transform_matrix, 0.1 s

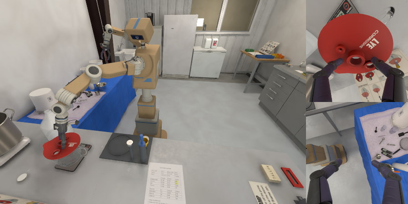R 493 -186 427, 12 37 -92, 95 -32 0, 75, tips 0 -46 146, 0 45 147. L 382 753 186, 22 25 -94, -75 66 0, 71, tips 0 44 146, 0 -44 146. Base. Camera -238 1173 807, 12 -82 -56, -99 -14 -1
right matrix: 0.299 0.946 0.125 0.493 0.871 -0.324 0.368 -0.186 0.389 -0.001 -0.921 0.427; gripper: 0.075; thumb: 0.000 -0.046 0.146; index: 0.000 0.045 0.147
left matrix: -0.624 -0.749 0.224 0.382 -0.707 0.663 0.247 0.753 -0.334 -0.004 -0.943 0.186; gripper: 0.071; thumb: 0.000 0.044 0.146; index: 0.000 -0.044 0.146
base: 0.000 0.000 0.000

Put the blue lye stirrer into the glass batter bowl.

right matrix: 0.299 0.946 0.125 0.493 0.871 -0.324 0.369 -0.186 0.390 -0.002 -0.921 0.427; gripper: 0.074
left matrix: -0.621 -0.752 0.222 0.378 -0.709 0.660 0.248 0.749 -0.333 -0.004 -0.943 0.206; gripper: 0.070; index: 0.000 -0.043 0.146
